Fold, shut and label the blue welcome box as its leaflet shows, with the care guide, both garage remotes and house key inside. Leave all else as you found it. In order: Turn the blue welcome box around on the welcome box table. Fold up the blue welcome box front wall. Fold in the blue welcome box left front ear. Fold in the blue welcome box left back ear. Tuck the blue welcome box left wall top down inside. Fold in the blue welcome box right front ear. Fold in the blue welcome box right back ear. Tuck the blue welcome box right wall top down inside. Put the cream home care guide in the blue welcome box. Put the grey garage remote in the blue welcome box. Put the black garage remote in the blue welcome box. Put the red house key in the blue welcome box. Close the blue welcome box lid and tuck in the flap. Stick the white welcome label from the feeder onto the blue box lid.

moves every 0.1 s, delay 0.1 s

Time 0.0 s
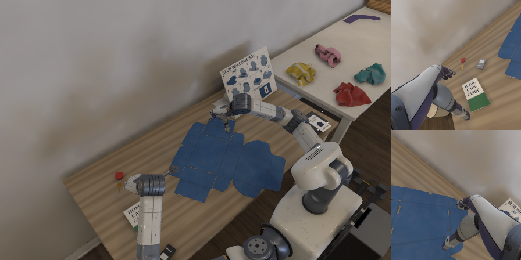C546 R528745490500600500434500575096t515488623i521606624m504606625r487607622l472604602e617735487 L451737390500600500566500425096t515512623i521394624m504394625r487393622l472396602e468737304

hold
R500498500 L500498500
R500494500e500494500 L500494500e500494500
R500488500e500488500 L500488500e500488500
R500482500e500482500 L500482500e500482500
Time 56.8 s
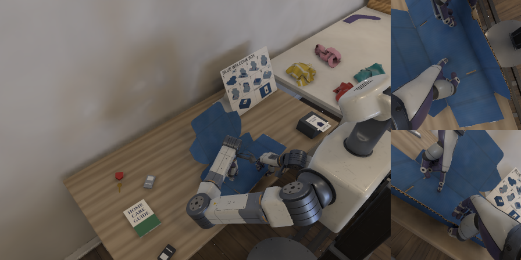C546 R581784450492599507427490568026t515520625i520562625m504562625r488558622l472560609e681763420 L535782433468578446460437433000t532422595i527353593m505460564r490462559l478463554e506732370

Ri501495500m500496500r500494500l501494500 Li500509511
Ri500495500m500496500r500495500l501494500 Li501509511
Ri500495500m500496500 Li501509510
Ri500495500m500496500 Li501505506
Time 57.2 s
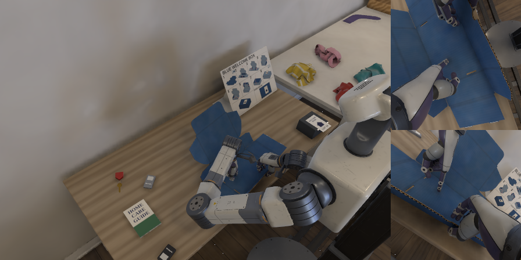C546 R581784450492599507427490568020t515521625i521555625m504557625r488552622l473553610e681763420 L535782433468578446460437433000t532422595i527355595m505460564r490462559l478463554e506732370

R500502500i500495500m500496500 Li502500500
R499504500m500496500 Li503496495
R499506500t500506499i500499499m500501500 Li502496495
R499506501t501516498i499495498m500498499 Li502497495
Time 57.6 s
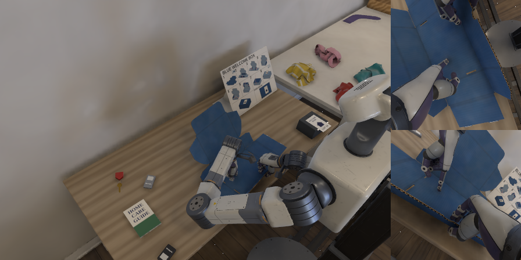C546 R581785450493599507427490568015t515522624i521551625m504553625r488551622l473553609e681763420 L535782432468577445461437433001t532422595i528352591m505460564r490462559l478463554e506732370

R500505501t500509500i500499500m500497500 Li501497495
Ri500501500m500501500r500497500l500498500 Li501501500
Rt501513497i500496498m500499499l500497500 Li500505507
Rt502525491i499489495m500496497 Li499509511
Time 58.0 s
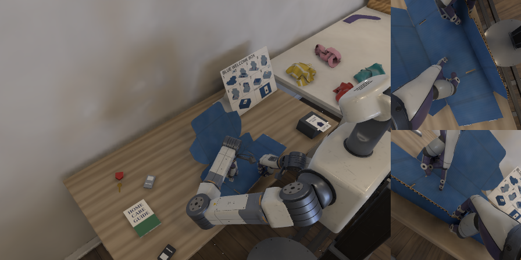C546 R581786450492599507427490568005t515530624i521549624m504553624r488549622l473551610e682763420 L535782432468577445461437433002t532422595i528351589m505460564r490462559l478463554e506732370

Rt503530486i499486493m500493496
Rt503526488r501495497 Li499509511
Rt503526488i499483492m501494498r501494497l500499500 Li500509510
Rt503526489
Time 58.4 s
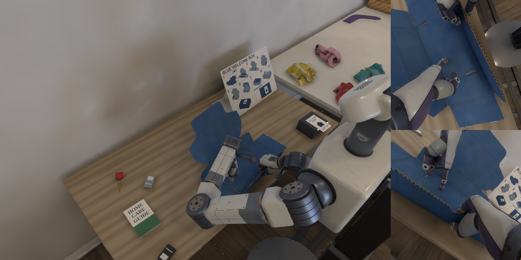C546 R581786450492599507427490568000t515536623i518548624m504549623r488549622l473550610e682763419 L535782433468578446460437433000t532422595i527353592m505460564r490462559l478463554e506732370

R499501503 Li501508510
R499504503 Li501507509
R498506503 Li502507508
R498507503 Li502510511
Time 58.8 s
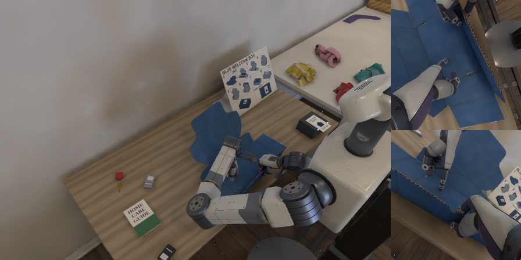C546 R581786450492599507427489568000t516535623i520546624m505548623r488548621l473549610e682763420 L535782433468578446460437433000t532422595i527353593m505460564r490462559l478463554e506732370

R499508502
R499508502
Rt503528488m499497499r501496498l500499499
hold
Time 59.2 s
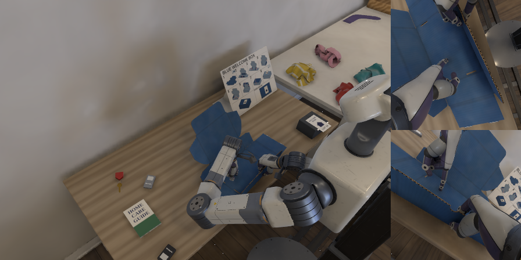C546 R580786451492599507427489568000t516535623i520546624m505548623r488548621l472549609e682763420 L535782433468578446461437433000t532422595i527354593m505460564r490462559l478463554e506732370

hold
R500509502 L498497498494498503500
R500511502 L498487498495497503500
Ri499486493m501496497 L498475490498499501500i500509509
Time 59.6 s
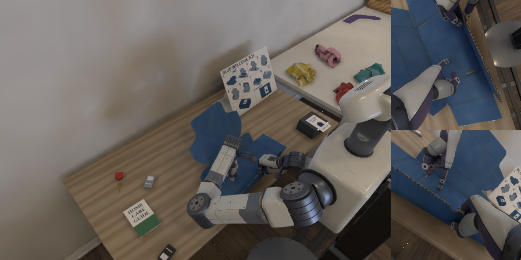C546 R580786451492599507427489568000t515535623i520546624m504548623r488548621l472549609e682763420 L535779432469576443463435433000t532422595i529362602m505460564r490462559l478463554e506731371

L498466480501501499500i499499498
L498462469504503497500i498494494e482484471
L498463462505505496500
L498472454505506496500i499496496
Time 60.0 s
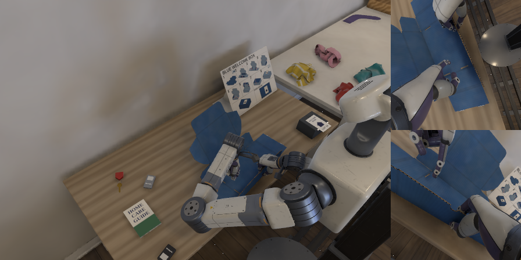C546 R580787451492599507427489568000t516535623i521546624m504548623r488548621l472549609e682763420 L535765420469581449458441431000t532422595i527358599m505460564r490462559l478463554e499725359

L498483448505505496500
L499495445504505496500i500499499
L499505446503504497500
L498518454502503497500
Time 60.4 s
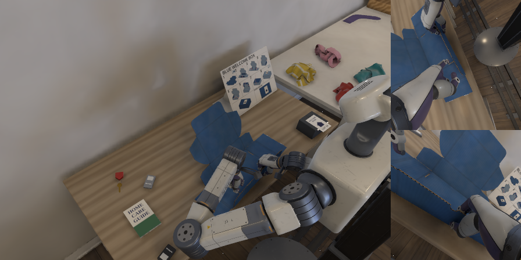C546 R580787451492599507427489568000t516535623i521546624m504548623r488548621l472549609e682763420 L535761398469585458451448430000t532422595i527357597m505460564r490462559l478463554e497718333

L497530467502502498500
L497538484
L496540497
L492526508
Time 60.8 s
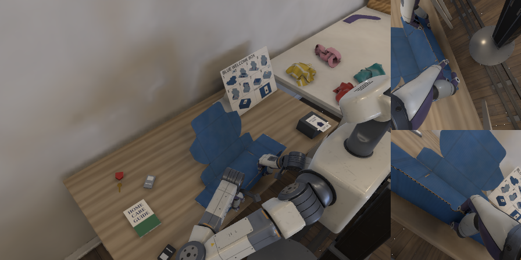C546 R580787451492599507427489568000t516535623i521547624m504548623r488548621l472549609e682763420 L534775389470586460449450430000t532422595i527356597m505460564r490462559l478463554e500716320

L488510513
L482501521
L479500529
L484500535
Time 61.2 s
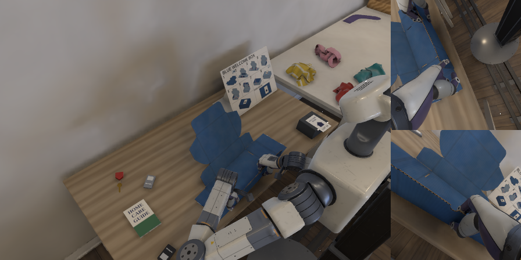C546 R580787451492599507427489568000t516535623i521547624m504548623r488548621l472549609e682763420 L527778397470586460448450431000t532422595i528357597m505460564r490462559l478463554e499719325

L492500538i498499499
L504499538i498498497
L515500535i497496495
L525500528i497496495
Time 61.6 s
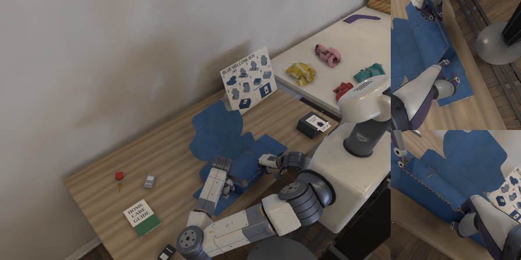C546 R580787451492599507427489568000t516536623i521548625m504548623r488547621l473548609e682763420 L528778411470586460448450431000t532422595i526357597m505460564r490462559l478463554e500726340

L531500521i498496495
L533501512i500497495
R501510500 L531501504i504498496
L519501500i507501500
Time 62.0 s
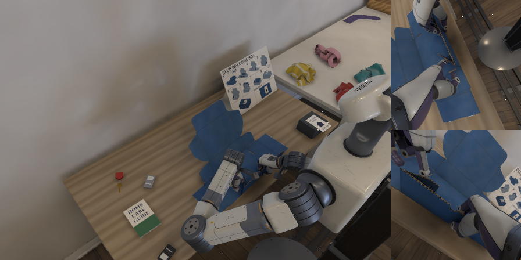C546 R580787451491599507427489568000t516536623i521548625m504548623r488547621l473548609e682763420 L541778417470586460449450430000t532422595i524354593m505460564r490462559l478463554e503732350

Li509503504
L500501501500501499500i509504505
Li505504505
Li502504505
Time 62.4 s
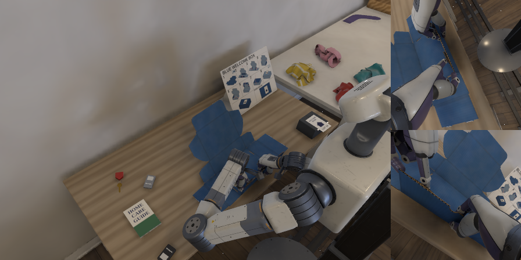C546 R580787451492599507427489568000t516536623i521547625m504548622r488547621l473548609e682763420 L543778417470587460448450430000t532422595i531356595m505460564r490462559l478463554e503732350

Li498503505
L493501499i494504505
L478500499i492503503
L463499498501500499500i492500500
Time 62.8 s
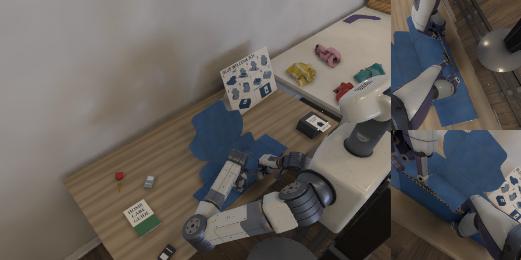C546 R580787451491599507427489568000t516536623i521548625m504548622r488547621l473548609e682763420 L540778416470587460448450431000t532422595i525360601m505460564r490462559l478463554e502731349

L454499492503500498500i497497496
L451499485504501497500i503497496
L450500480503501497500i505496495
L448501480503501498500i505496495
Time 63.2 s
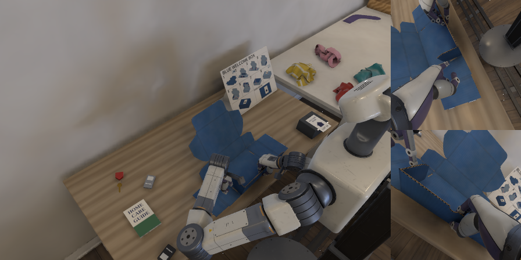C546 R580787451492599507427489568000t516536623i521548625m504548622r488547621l473548609e682763420 L520777411473589464446455429000t532422595i524358599m505460564r490462559l478463554e499722334

L448502483503501498500
L447504491503501498500i502497496
L450509507503500498500i501497496e497494502
L451513521502500498500e496503519
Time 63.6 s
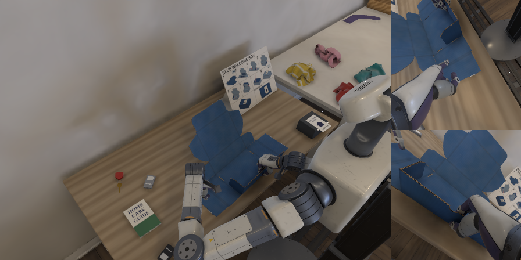C546 R580787451492599507427489568000t516536623i521548625m504548623r488547621l473548609e682763420 L499779407476592469444460427000t532422595i527355595m505460564r490462559l478463554e497716327

L454515528502500498500
L462514529502500499500
L476512531502500499500i500499499
L495509530502500499500
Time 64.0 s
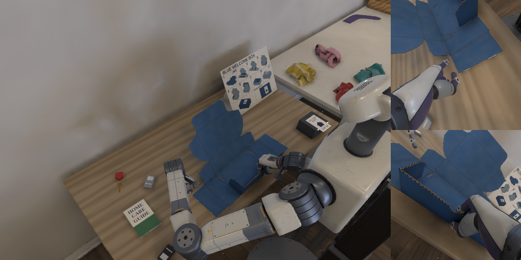C546 R580787451492599507427489568000t516536623i521548625m504548622r488547621l473548609e682763420 L484784417478593471443464426000t532422595i527354595m505460564r490462559l478463554e497719336

L513506527501499500500
L520503521501499500500
L516501514
L513497503500498500500i500499499
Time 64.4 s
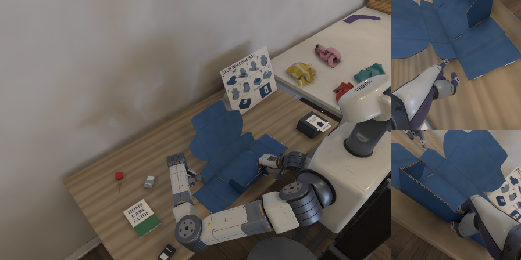C546 R580787451492599507427489568000t516536623i521548625m504548622r488547621l473548609e682763420 L489786428479594473443466425000t532422595i527354594m505460564r490462559l478463554e498723346

L518490491498496501500i501497496
L526484482498493502500i501497495
L532483481498489501500i502497495
L534486485499487500500i503497495
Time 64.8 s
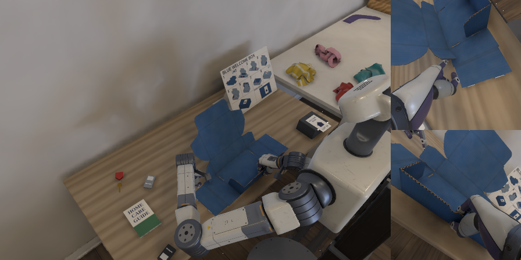C546 R580787451491599507427489568000t516536623i521548625m504548622r488547621l473548609e682763420 L499780422481593469452463420001t532422595i527353593m505460564r490462559l478463554e497721338

L536489491499485500500i503497495
L538492498499485500500i503497495
L540495506500485499500i502497495
L537499514500486499500
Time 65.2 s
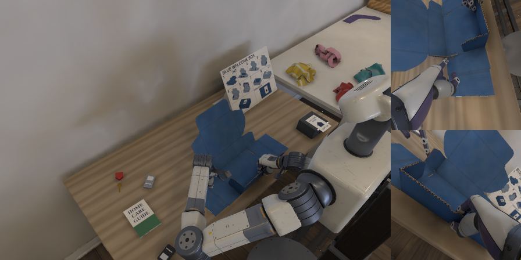C546 R580787451491599507427489568000t516536623i521548625m504548622r488547621l473548609e682763420 L516776420488593465471463412001t532422595i528352591m505460564r490462559l478463554e499723336

L533504522500487499500i500497495
L527509528500488499500
L519514529500490500500i498499498
L510514525500492500500i497500500e507511524
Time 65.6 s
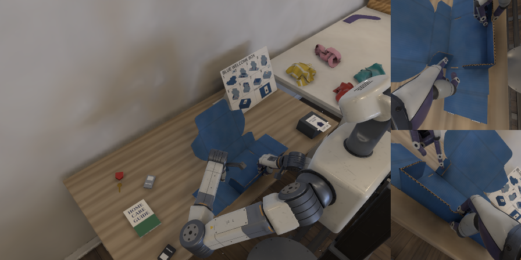C546 R580787451492599507427489568000t516536623i521548625m504548622r488547621l473548609e682763420 L528779430495593463486463408002t532422595i528350588m505460564r490462559l478463554e502731347

L504509514i497501501
Li499500501
Li501500500
Li503499498
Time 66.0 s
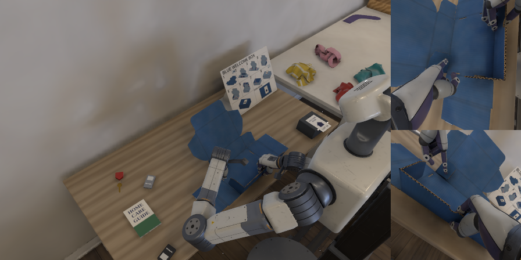C546 R580787451492599507427489568000t516536623i521548625m504548622r488547621l473548609e682763420 L529781433496593463490463408001t532422595i525352591m505460564r490462559l478463554e503732350

L499500501i504501501
L494490495i505504504
L487477487501501500500i503507509
L480472479504503500500i500509511
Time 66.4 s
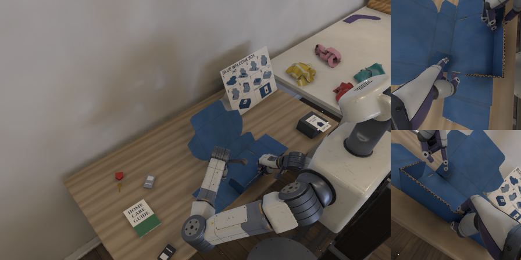C546 R580787451491599507427489568000t516536623i521548625m504548622r488547621l473548609e682763420 L527776430496593464489464407000t532422595i531356595m505460564r490462559l478463554e501729347

L476475473507506499500i496507508
L484486462507507498500i496500500
L496495451506506498500i498496495
L502502445506506498500
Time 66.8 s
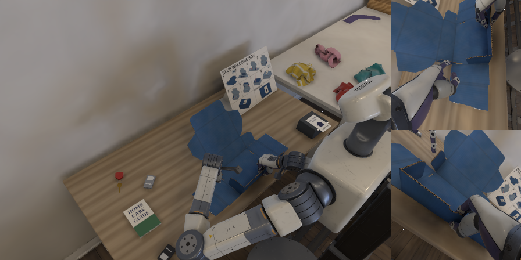C546 R580787451491599507427489568000t516536623i521548625m504548622r488547621l473548609e682763420 L521770415495596474481473406000t532422595i527359600m505460564r490462559l478463554e499719325

L501505444506506498500i500497497
L494511446507508497500
L486518450508510496500
L479522454508510496500
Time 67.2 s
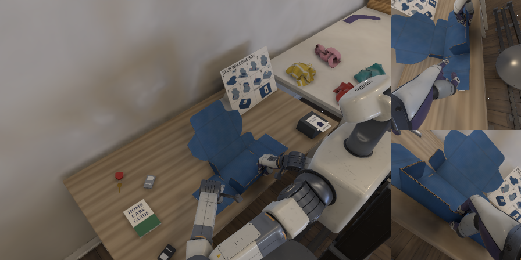C546 R580787451491599507427489568000t516536623i521548625m504548622r488547621l473548609e682763420 L519774392496599485469484406000t532422595i527356597m505460564r490462559l478463554e504696301

L476523459507509497500
L475523463507509497500
L476525465507509497500
L479528470507508498500
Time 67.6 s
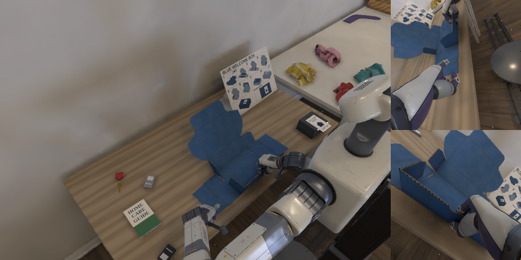C546 R580787451491599507427489568000t516536623i521548625m504548622r488547621l473548609e682763420 L509783376499600496456495410000t532422595i527356597m505460564r490462559l478463554e506683295

L488534483505505499500
L497534495502503499500
L500522501
L500507502
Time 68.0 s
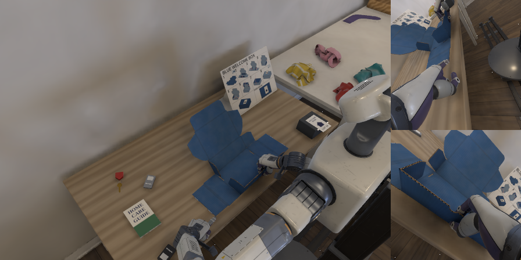C546 R580787451492599507427489568000t516536623i521548625m504548622r488547621l473548609e682763420 L506795372500600500452500412000t532422595i527356597m505460564r490462559l478463554e506690296

hold
hold
R500504500
R500498501499500498500
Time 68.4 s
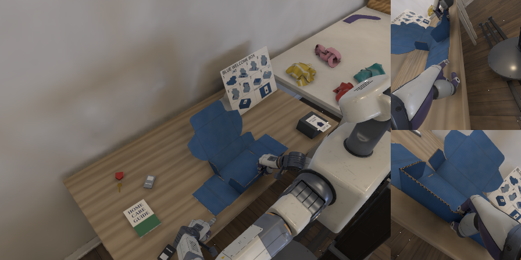C546 R580787451492599507427489568000t516536623i521548625m504548623r488547621l473548609e682763420 L506795372500600500452500412000t532422595i527356597m505460564r490462559l478463554e506690296

R497489504495500494500e482505517
R493481507490501490500e465508532
R491477509487500488500e454508539
R491476509487500488500e451504538
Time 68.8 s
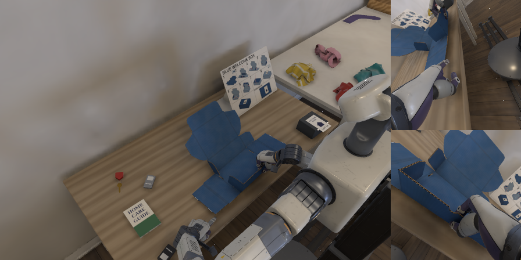C546 R579780453503600495427506569000t516536623i521548625m504548623r488547621l473548609e670766430 L506795372500600500452500412000t532422595i527356597m505460564r490462559l478463554e506690296

R491477508487500487500e451500538
R492478507487500488500e454495535
R495485505492500492500e471495523
hold
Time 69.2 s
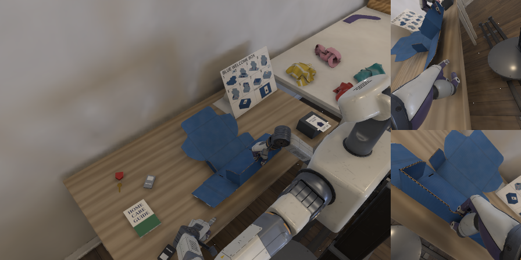C546 R576772455518596480430527566000t516536623i521548625m504548623r488547621l473548609e653765443 L506795372500600500452500412000t532422595i527356597m505460564r490462559l478463554e506690296

hold
hold
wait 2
R500500499
hold
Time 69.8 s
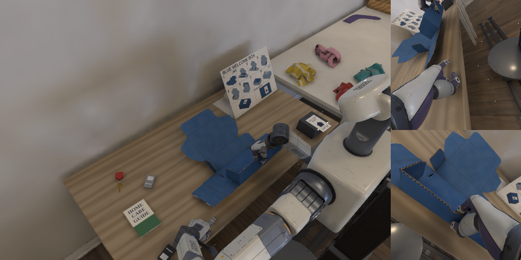C546 R576772455518596480430527566000t516536623i521548625m504548623r488547621l473548609e653765444 L506795372500600500452500412000t532422595i527356597m505460564r490462559l478463554e506690296

R500500499
hold
hold
L491500511500503500500
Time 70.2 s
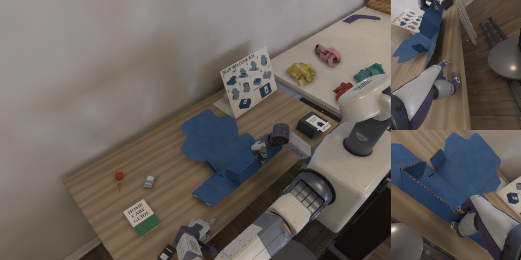C546 R576771455518596480430527566000t516536623i521548625m504548623r488547621l473548609e653765444 L506795372500600500452500412000t532422595i527356597m505460564r490462559l478463554e506690296

L484500522500506500500
L487500527500506500500
L494501527500504500500
L501501524501502499500
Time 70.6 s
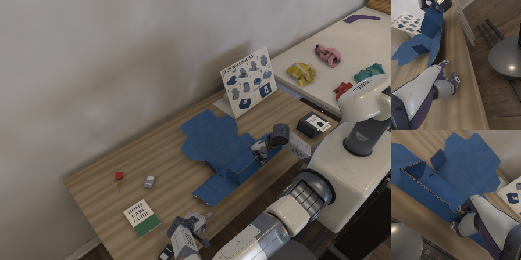C546 R576771455518596480430527566000t516536623i521548625m504548623r488547621l473548609e653765444 L502796382500600500445500416000t532422595i527356597m505460564r490462559l478463554e505700301

R501502500 L503502522502501499500
R504511497505500505500e522500501 L501502518503501499500
R507520493511500510500e544500497 L498502513503501498500
R510525490514500513500 L498501507502501499500
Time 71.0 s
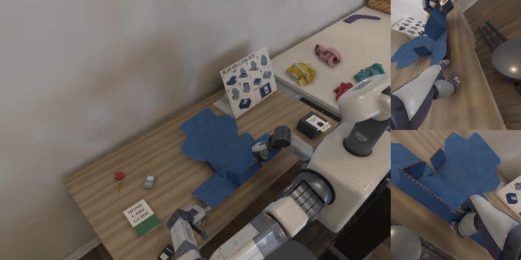C546 R577776454512598487428518568000t516536623i521548625m504548623r488547621l473548609e661765443 L502796390503600503444504417000t532422595i527356597m505460564r490462559l478463554e504706304

R510525490514500513500 L500500503502501499500i500498497
R509525491512500512500 L500498503503500498500i500497495e499499501
R507524492510500510500 L500495505504500497500i500497495e499499501
R504519495506499506500 L500489508505501497500e499499501
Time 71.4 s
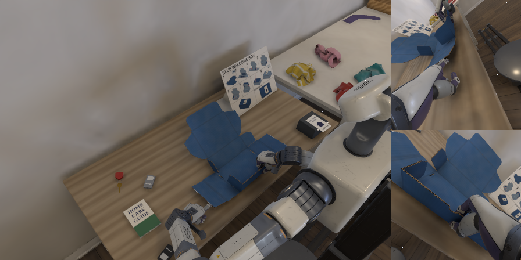C546 R580786451495600505428493569000t516536623i521548625m504548623r488547621l473548609e681762438 L502795392505600507444509418000t532422595i527355594m505460564r490462559l478463554e504706305

R502513498 L501484510505503496500i499501501e499499501
R501510499500500500500 L502481511504504497500i499503504
L504480512503504498500i499503505
L506480512501504499500i499504505
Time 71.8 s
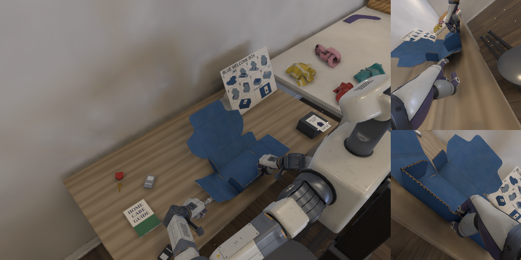C546 R580787450491599508427488568000t516536623i521548625m504548622r488546620l473548609e683761437 L503788396509599513440516422000t532422595i526357597m505460564r490462559l478463554e503705305

L507479513500504499500i500503504
L509477514499504500500i500500501
L512475516498505501500i501496495
L515474518496506503500i501495494
